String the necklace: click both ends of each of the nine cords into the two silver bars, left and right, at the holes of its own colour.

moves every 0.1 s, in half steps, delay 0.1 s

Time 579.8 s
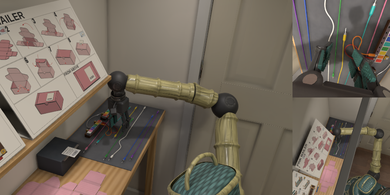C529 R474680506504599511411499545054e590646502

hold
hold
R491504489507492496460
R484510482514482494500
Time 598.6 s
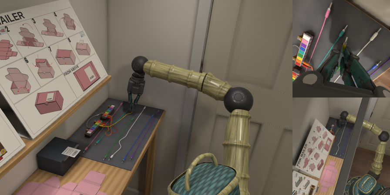C529 R488680548484599496599516497006e597631487

R487494468495440526500e539546538
R487496470492442523500e524548541
R486498472490442521500e510548541
R483500475487442521500e496548541
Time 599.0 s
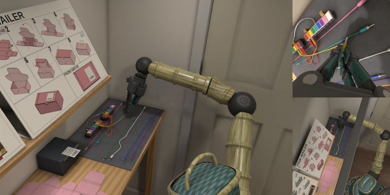C529 R484679540471594480583535543006e606643496

R480502478486442520500e482546541
R479506479483442517500
R477506480482440516500
R470508482480442514500
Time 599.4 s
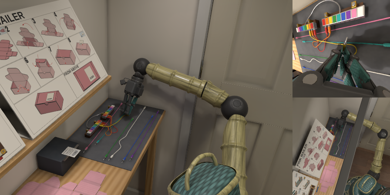C529 R481680536472587459556549566006e602650503

R469512483480444512500
R469514489485458507500
R473514493489474503500
R477508497
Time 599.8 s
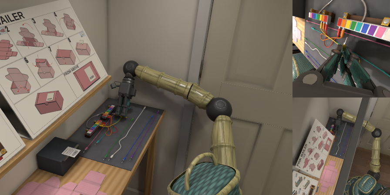C529 R474683533485578439525562574006e585657509

R480506503
R486502503500500500500
R487500502
R487498502
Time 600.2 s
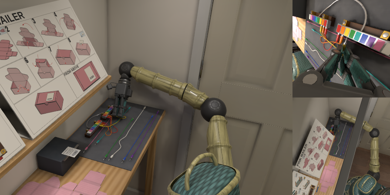C529 R470684534486578438524563574006e581658510

R489498503e489506503
R492500503
hold
hold
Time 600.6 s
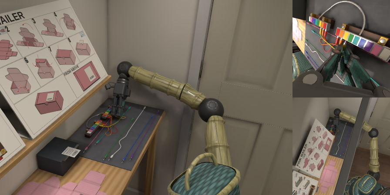C529 R469684535486577438524563574006e579659510

R493500501
R490500502
R493500501
R497500500501502501510
R497500500501502501507
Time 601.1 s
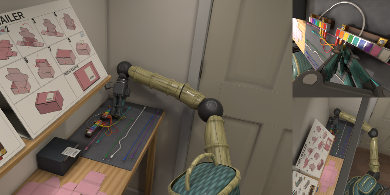C529 R468684535487577438524563574006e578659510

hold
hold
R504500499
R517500494
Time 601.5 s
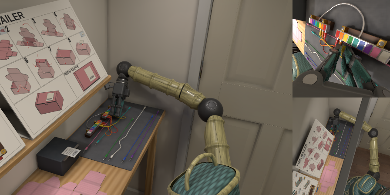C529 R468684535486578439524563574013e579658510

R530498490
R524498490
hold
R500500500
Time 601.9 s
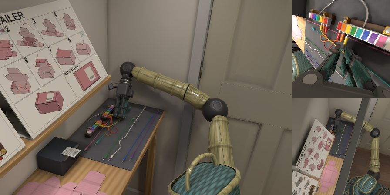C529 R472684533486578439524563574013e584658510

R500498500500500500487
hold
hold
hold
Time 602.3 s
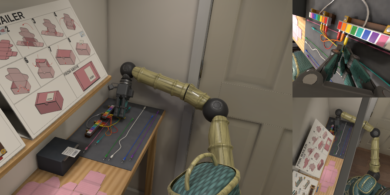C529 R472684533486578439524563574001e584658510

hold
R494500500
R489500503
R486500503
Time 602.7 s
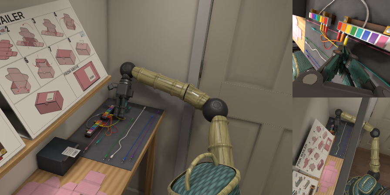C529 R472684533486578439524563574001e583658510

R486500503
R483500506
R480500506
R479500504
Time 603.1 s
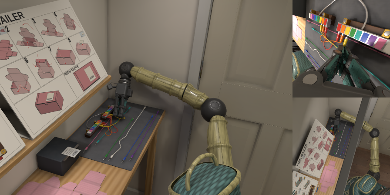C529 R471684534487578438524563574001e580658510

hold
hold
R492500500
R496500499501502504515
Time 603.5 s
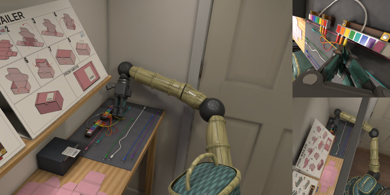C529 R470684534488578438524563574001e580658510

R500500500
hold
hold
R494498500
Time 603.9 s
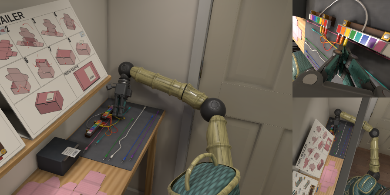C529 R471684534486578439523563574003e581658510

R497498500500502500500
R500498500
R503488500
R500476497500500500533
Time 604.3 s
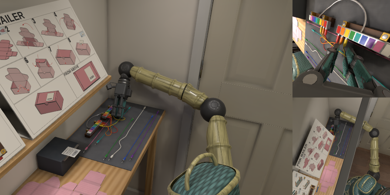C529 R470684534486578439524563574021e581658510

R503468494
R506470494
R506480497
hold
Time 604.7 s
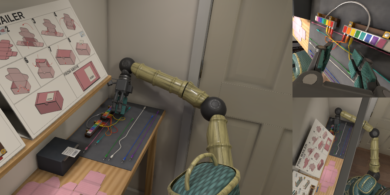C529 R471678534486578439524563574054e581656508

hold
hold
R508496494504512499500e527496498
R515492487510528496500e555486490
R524490481517544491500e575470475
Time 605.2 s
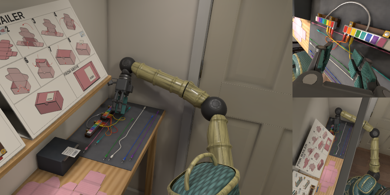C529 R473677533483579441529561573054e587654507

R524494476520556486500e583458464
R525494474520562483500e577452455
R524496479517562480500e563450450
R520500480515564479500e542446446
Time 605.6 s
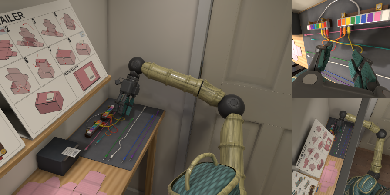C529 R478676528472588463564546561054e602645498

R518502481512564476500e526442442
R515502484508562474500e508442443
R513504487505562474500e494442441
R511504491504564473500e480442441
